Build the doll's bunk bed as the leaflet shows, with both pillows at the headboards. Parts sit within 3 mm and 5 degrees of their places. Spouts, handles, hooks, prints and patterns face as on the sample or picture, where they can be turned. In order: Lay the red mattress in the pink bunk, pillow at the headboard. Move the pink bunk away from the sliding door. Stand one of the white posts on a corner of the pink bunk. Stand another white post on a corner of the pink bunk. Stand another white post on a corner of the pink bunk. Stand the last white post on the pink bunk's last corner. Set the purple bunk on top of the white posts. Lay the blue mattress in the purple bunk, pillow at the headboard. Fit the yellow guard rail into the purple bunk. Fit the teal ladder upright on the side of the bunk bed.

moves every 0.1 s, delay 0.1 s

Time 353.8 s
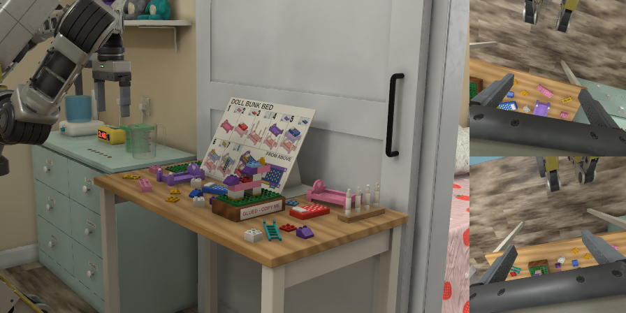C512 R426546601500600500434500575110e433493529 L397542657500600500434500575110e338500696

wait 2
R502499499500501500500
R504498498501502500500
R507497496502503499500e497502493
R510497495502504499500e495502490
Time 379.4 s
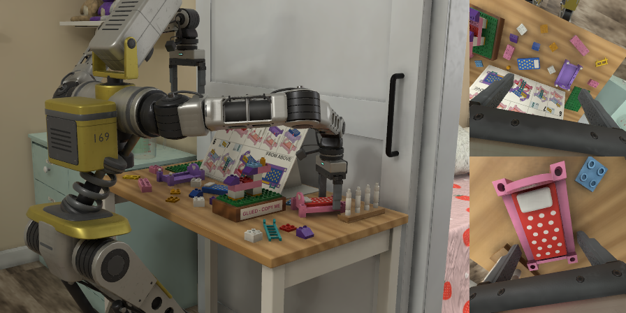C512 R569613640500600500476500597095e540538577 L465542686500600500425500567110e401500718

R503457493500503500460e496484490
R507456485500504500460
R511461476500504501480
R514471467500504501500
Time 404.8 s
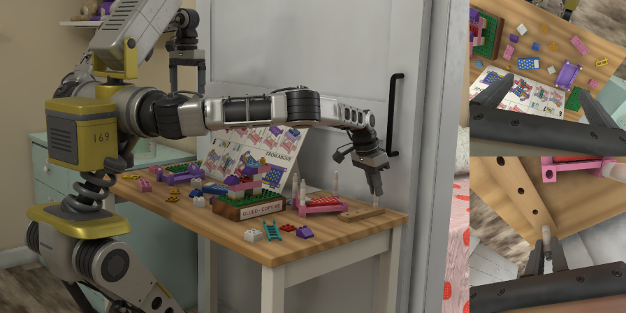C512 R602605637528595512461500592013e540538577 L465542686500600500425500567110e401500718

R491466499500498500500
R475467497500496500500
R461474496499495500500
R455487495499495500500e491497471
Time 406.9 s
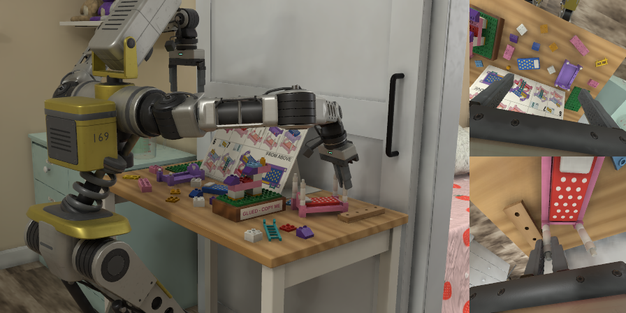C512 R579601634529595515451501587013e536537560 L464542686500600500425500567110e401500718

R501510500
hold
hold
R500504500
R500502500500500500516
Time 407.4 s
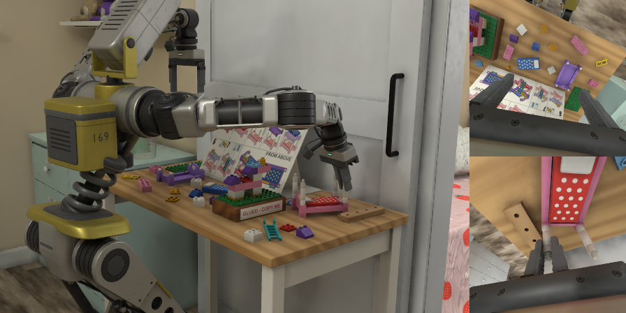C512 R579602634528595515451501587013e536537561 L464542686500600500425500567110e401500718

R500501500
hold
hold
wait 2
R500491500 L495502507501500499500
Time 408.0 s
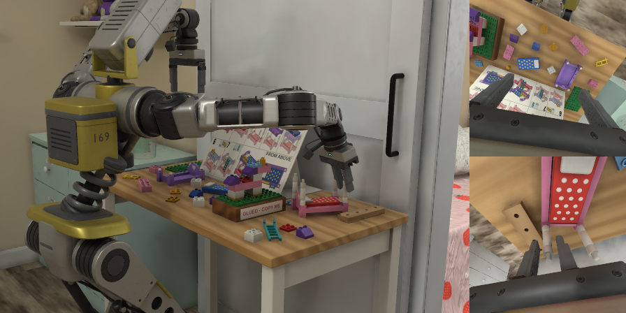C512 R579602634528595515451501587029e536537561 L465542686500600500425500567110e401500718

R500481500 L490504516502500498500
R499470500 L482506529503500497500
R497464502 L475509539505500496500
R489460509 L471510545506500495500e454516515
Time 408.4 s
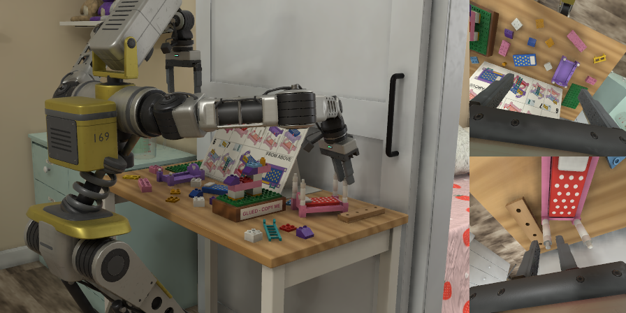C512 R579595634529595515451501587029e536536560 L461543692503600503425500567110e395502721

R479462517500500500540 L470510547506500494500e451518512
R468475525500500501540e502483514 L470510547507500493500e451522509
R460491531500500501540 L470511547508500494500e453525506
R457499535500500500533 L471510548508500494500e454526502
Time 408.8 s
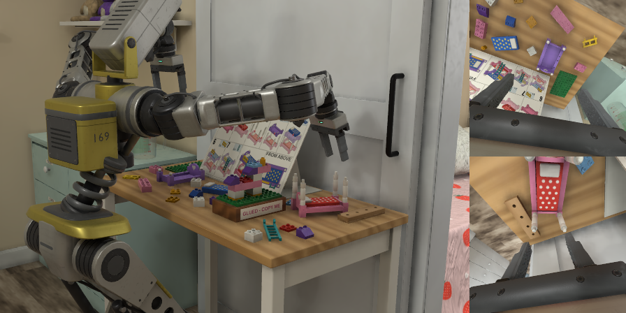C512 R571580641528595515451500587069e536531563 L448548712512599512426501567110e374510726

R456501535500502500500 L471509548507500494500
R456501535502508502500 L470510548507500493500
R456500535504516504500 L470510547508500494500
R455500534506524507500e500486540 L471509546507499494500
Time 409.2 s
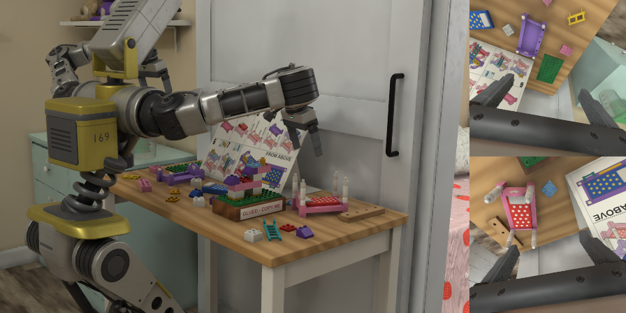C512 R550580657528595514459498591102e538524579 L433553735522595524426501567110e351526725

R455500534507529508500e497485542 L472509545506499495500
R456500534507533508500e495487544 L477507536505500496500
R456501535507535508500e492489545 L484505525504500497500
R457501533507535508500 L492503513
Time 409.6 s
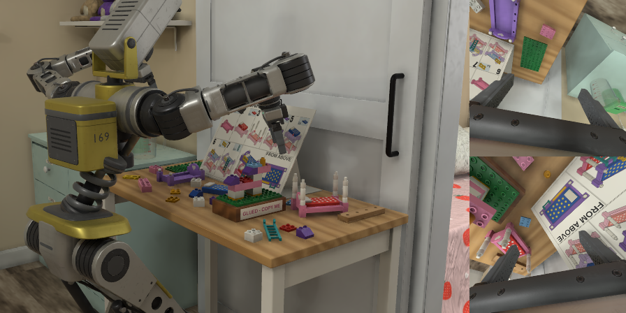C512 R530580672523596512502487599102e535518598 L422556752529590532426500567110e340535721

R458500532507536508500
R459500532506536508500
R459501532505536507500
R459500531505537507500
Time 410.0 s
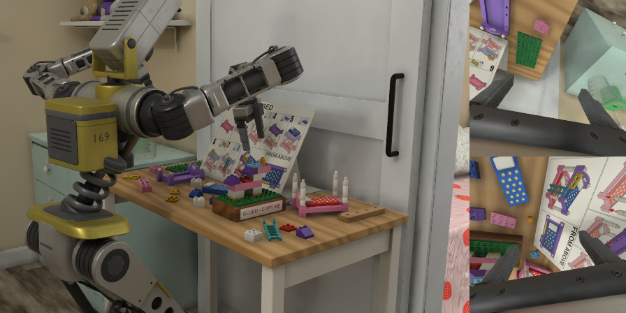C512 R514580683519598510547482586102e531516612 L420556754529590533425500567110e340535720

R460500530505537507500e476494537
R461500530504536506500
R461500531504536506500
R460500531503537506500
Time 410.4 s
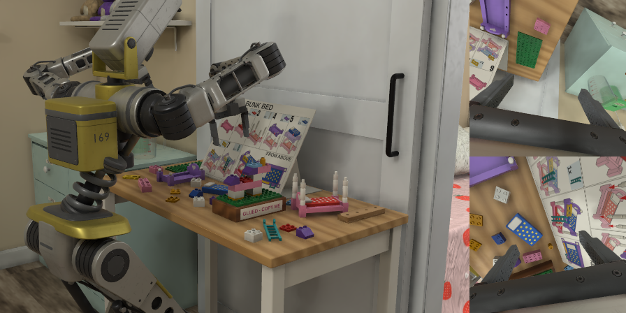C512 R497580697514599507586485548102e520514629 L420556754529590533425500567110e340535720

R459500531503537506500
R458500531502537505500
R458501532502537505500
R458504532501536505500
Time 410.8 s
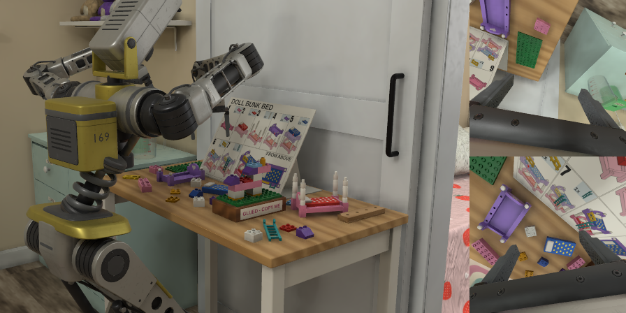C512 R479580710508600504600492496102e506515643 L420556754529590533425500567110e340535720

R460510531501536505500
R469526524500535504500
R481541515500532503500
R491546507500526503500
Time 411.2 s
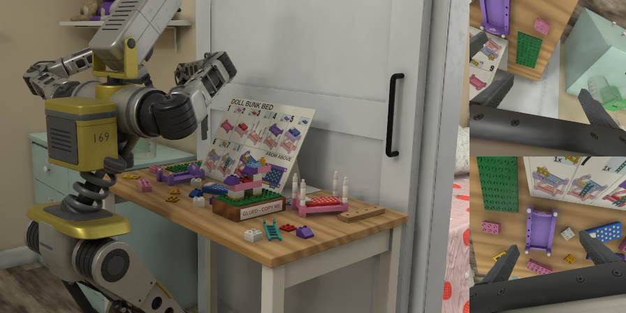C512 R462585722503600501584498445102e488523655 L420556754529590533425500567110e340535720

R497540503500520502500
R499528501500511501500
R500517500
R501508500
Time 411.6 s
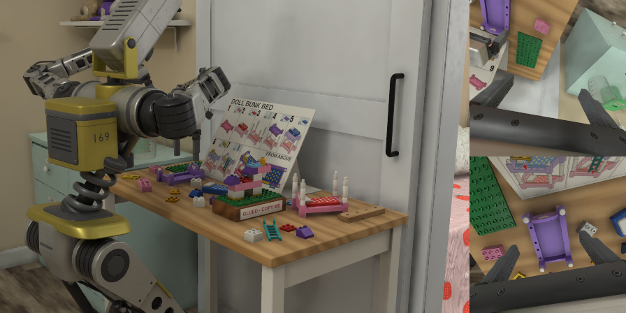C512 R459602724500600500564500423102e485532658 L421556754529590533425500567110e340535720

hold
hold
hold
R500505500
R500511500
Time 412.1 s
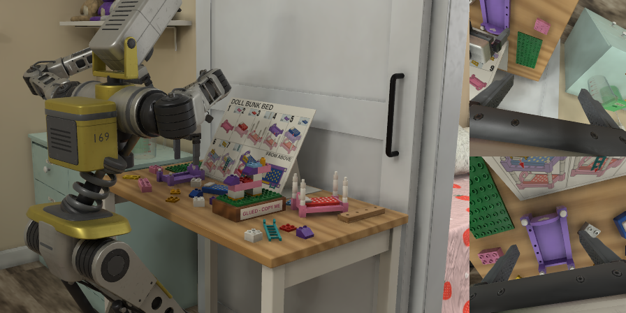C512 R460604724500600500564500423102e486533658 L420556754529590533425500567110e340535720

R500517500
R500520500
R500521500e501516501
R500520499e503519501
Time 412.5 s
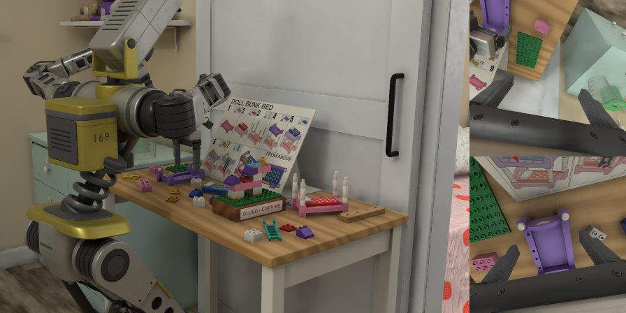C512 R460611724500600500564500423102e485537659 L420556754529590533425500567110e340535720

R501515500
R501511500
R500507500
R499505500
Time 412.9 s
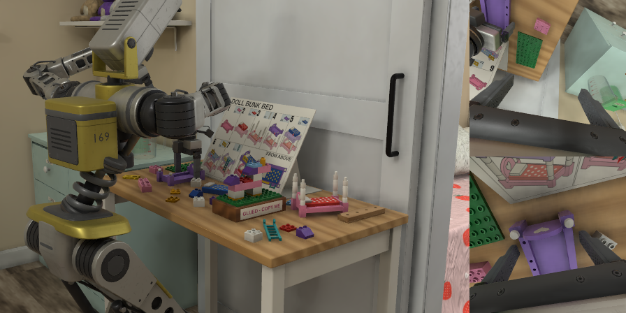C512 R460617724500600500564500423102e486543659 L421556754529590533425500567110e340535720

hold
R500501500
R501500500500500500460
R501500500500500500460
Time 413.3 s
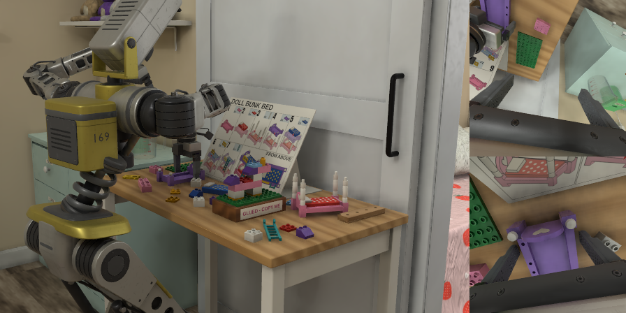C512 R460619724500600500564500423102e486544659 L420556754529590533425500567110e340535720

R500500500500500500460
R500500500500500500490
R500500500500500500490
R500500500500500500490
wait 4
R500492500
R500482500500499500500
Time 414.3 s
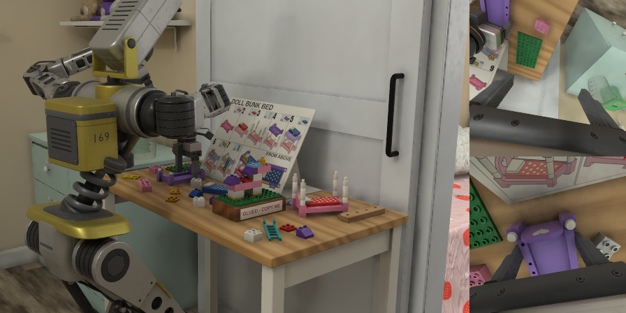C512 R460619724500600500564500423083e486544659 L420556754529590533425500567110e340535720

R501469499500493500500
R503459496500486500500
R509452492500481500500
R515451487499478500500
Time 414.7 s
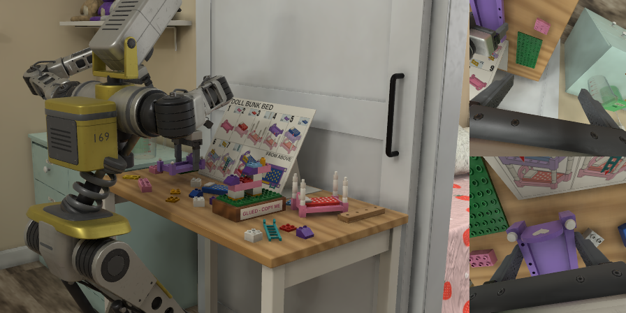C512 R460607723500600501572500430083e488537658 L420556754529590533425500567110e340535720

R521454482499475500500
R526459477499474500500
R532465472500473500500
R535471469500472500500
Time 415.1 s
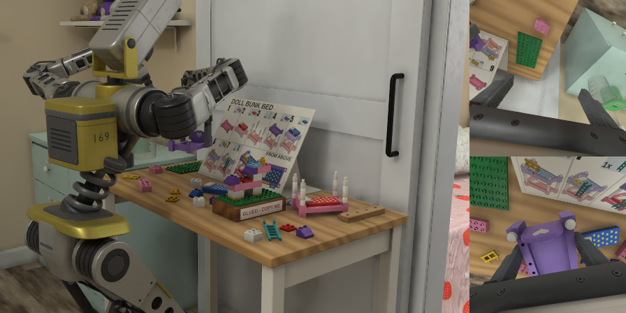C512 R469587716500600500592500460083e500524651 L420556754529590533425500567110e340535720

R538478467499472500500
R539483465499471500500
R541487464499470500500
R541490464499470500500
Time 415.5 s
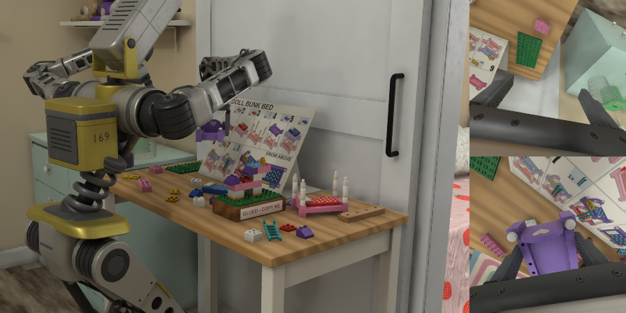C512 R485577702500600501600500501083e516519637 L420557754529590533425500567110e340535720

R541493464499470500500
R541496464499470500500
R541498464500469500500
R542499464500469500500
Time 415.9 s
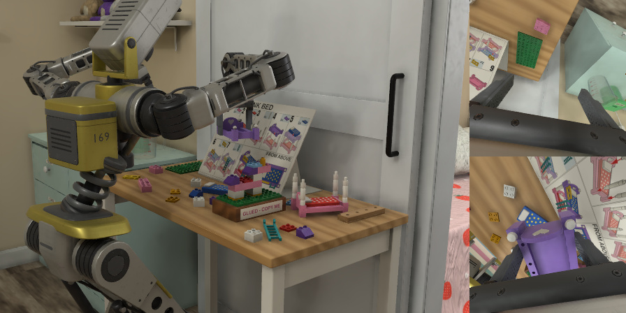C512 R503573687500600500590500544083e529520619 L420556754529590533425500567110e340535720

R542500463499469500500
R542501463499470500500
R542502464500470499500
R541502464500470499500
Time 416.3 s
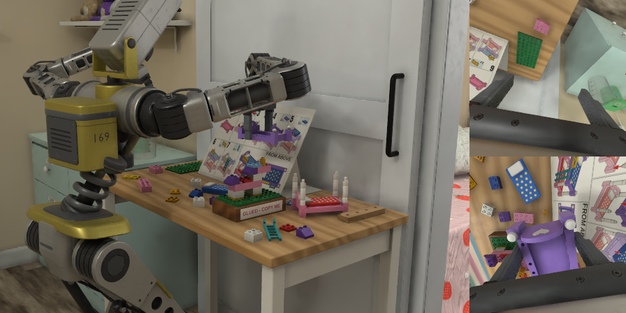C512 R521573671500600500561500579083e537525601 L420556754529590533425500567110e340535720

R541503464499471500500
R541505464499472500500e502509465
R542507464499473500500e500509466
R541508464500474500500e498509467
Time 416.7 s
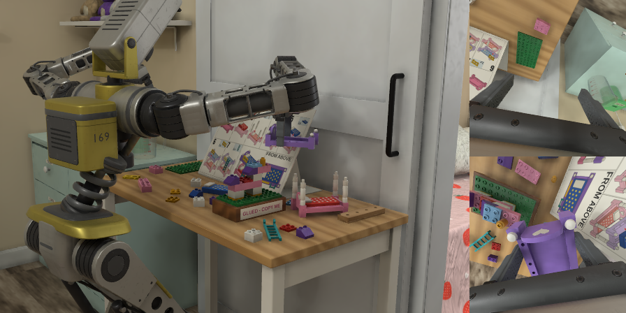C512 R539575656500600500523500597083e540530584 L421556754529590533425500567110e340535720

R539513465500476500500
R535516469500478499500
R526521478500482499500
R516523487500487500500
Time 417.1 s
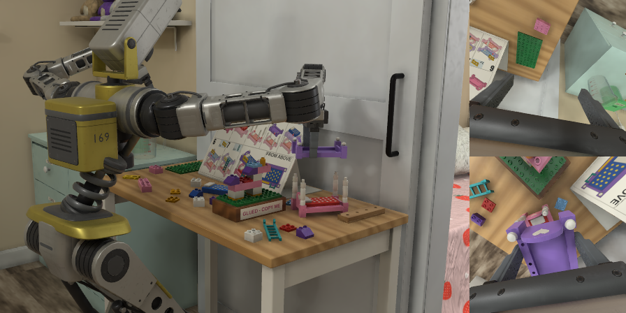C512 R556580641500600500488500599083e539535572 L421556754529590533425500567110e340535720

R507519494499493500500
R502513498
R500506501500500499500
hold
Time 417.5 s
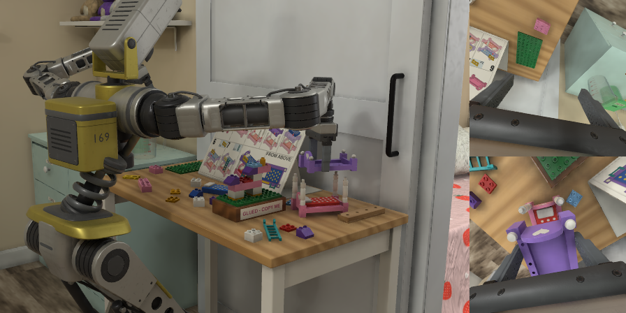C512 R560589638500600500475500597083e539538569 L420556754529590533425500567110e340535720

R499500500
hold
R499499500
R495499499
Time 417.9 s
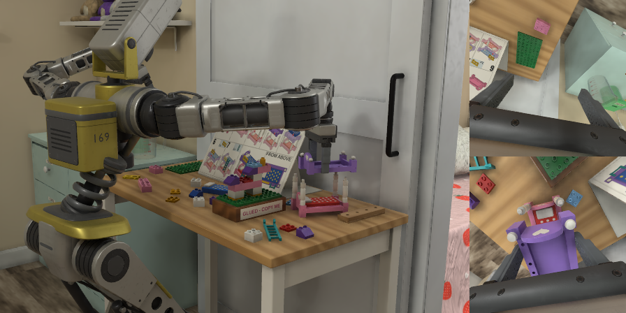C512 R560589638500600500476500597083e539538569 L421556754529590533425500567110e340535720

R491500498
R489502497
R489505497
R493506498500500501500
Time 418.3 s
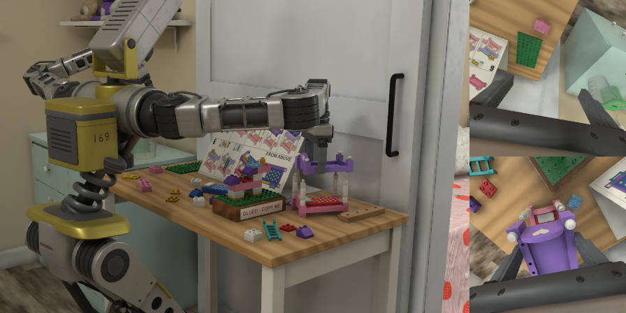C512 R557589637500600500476500597083e539538568 L420556754529590533425500567110e340535720

R498505499
R500503500
hold
hold
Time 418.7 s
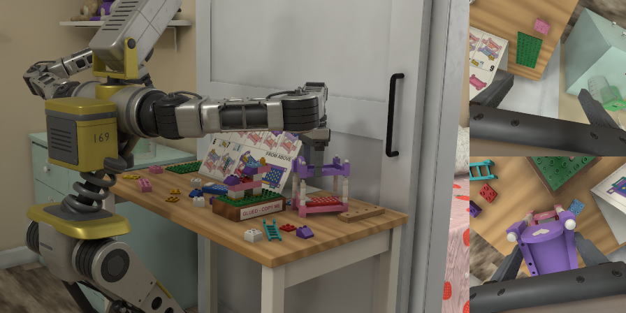C512 R555591637499600500476500597083e538539567 L421556754529590533425500567110e340535720

hold
R500501501500500499500
R501503501
R501505500
R500507500
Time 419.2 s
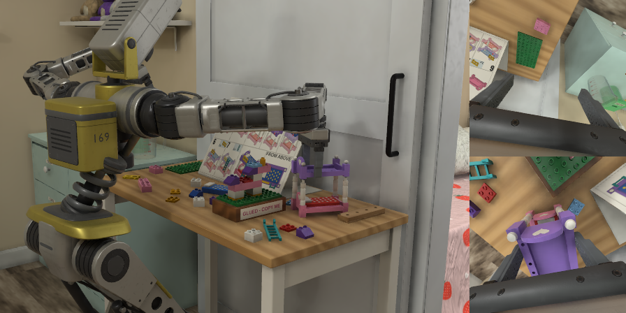C512 R555592637500600500476500597083e538539567 L420556754529590533425500567110e340535720

R500508500
R500511500
R500512500
R500510500
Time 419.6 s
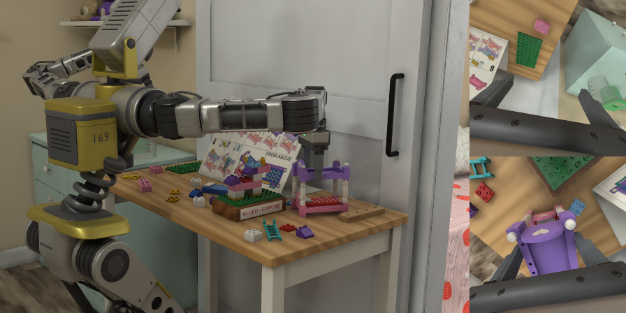C512 R555594637500600500476500597083e539540567 L420556754529590533425500567110e340535720

hold
hold
hold
R500504499
R500501499500500500514
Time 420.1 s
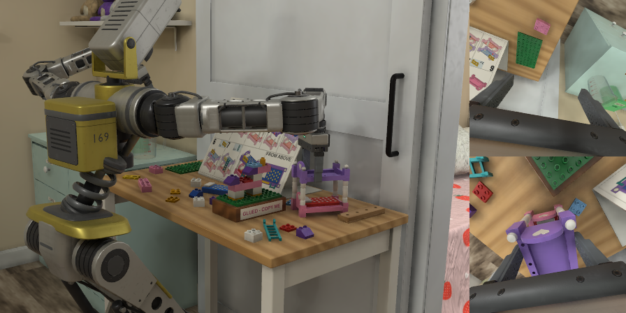C512 R555595637501600500476500597083e539540567 L420557754529590533425500567110e340535720

hold
R500500500 L500499500
hold
hold
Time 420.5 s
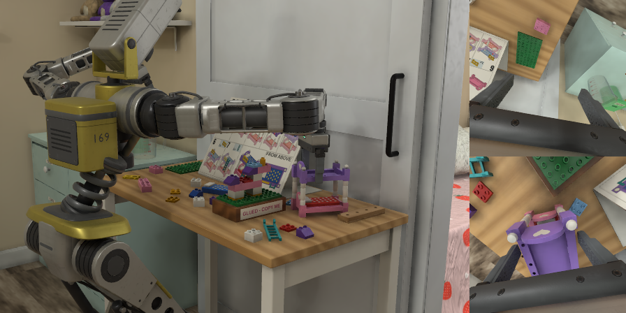C512 R555595637501600500476500597097e539540567 L420556754529590533425500567110e340535720

hold
R500499500
R500492500
R499482500
R498470501e500490503
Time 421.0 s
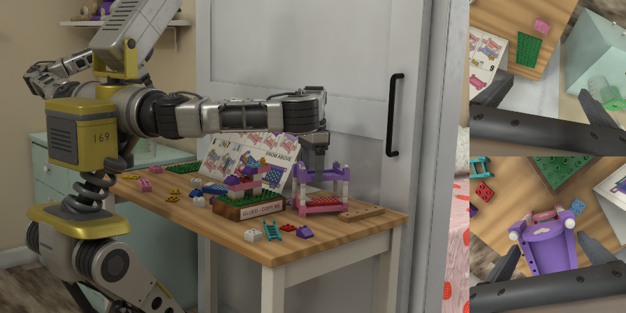C512 R555593637501600500476500597097e538540567 L420556754529590533425500567110e340535720

R494463504500500500475e500486505
R483465513e502486513
R471474524e503486520
R466486534
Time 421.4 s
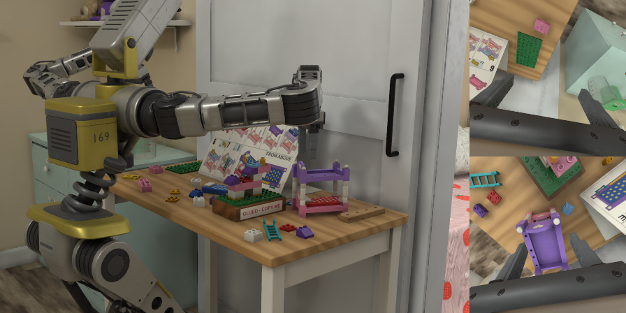C512 R550578641501600500476500597072e539535569 L420556754529590533425500567110e340535720

R466496542500502500500
R470500547500508501500
R473500549500514501500
R471500545500517500500
